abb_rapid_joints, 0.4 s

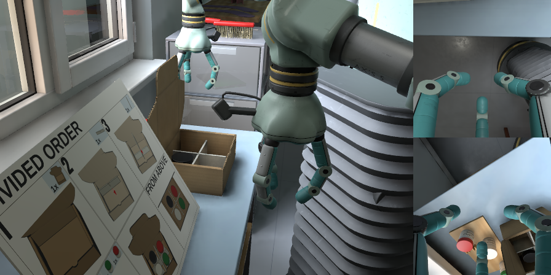R joints 108 71 -106 117 128 -107 -9, 406 -382 871, 1 -1 -100, 5 100 -1, 71, tips 0 -44 147, 37 22 146, -38 22 146. L joints 85 43 -73 106 -138 132 -77, 481 218 890, 0 0 -100, -3 -100 0, 40, tips 0 28 147, 24 -14 147, -24 -14 147. Torso joints 252. Base. Camera 768 657 1199, -33 -85 -41, -93 36 2
T_ROB_R: MoveAbsJ [108.0,71.3,-106.0,116.8,128.5,-106.7,-8.5], vmax, fine, tool0;
T_ROB_R: g_MoveTo 71.0;
T_ROB_R: Set_thumb [0.0,-43.8,146.5];
T_ROB_R: Set_index [37.4,21.9,146.2];
T_ROB_R: Set_middle [-37.7,21.6,146.5];
T_ROB_L: MoveAbsJ [84.7,42.8,-72.6,106.1,-138.2,131.7,-77.4], vmax, fine, tool0;
T_ROB_L: g_MoveTo 39.7;
T_ROB_L: Set_thumb [0.0,28.2,146.6];
T_ROB_L: Set_index [24.1,-14.0,146.8];
T_ROB_L: Set_middle [-23.9,-13.7,146.8];
Set_torso [252.5];
Set_base [0.0,0.0,0.0];

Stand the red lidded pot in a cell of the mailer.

T_ROB_R: MoveAbsJ [100.5,55.0,-104.5,88.2,127.0,-101.2,-23.4], vmax, fine, tool0;
T_ROB_R: g_MoveTo 71.5;
T_ROB_R: Set_thumb [0.0,-43.4,146.5];
T_ROB_R: Set_index [37.6,22.1,146.3];
T_ROB_R: Set_middle [-37.9,21.6,146.5];
T_ROB_L: MoveAbsJ [84.7,42.9,-72.6,106.3,-138.2,131.7,-77.3], vmax, fine, tool0;
T_ROB_L: g_MoveTo 39.9;
T_ROB_L: Set_thumb [0.0,28.1,146.6];
T_ROB_L: Set_index [23.9,-13.9,147.1];
T_ROB_L: Set_middle [-24.2,-13.7,147.0];
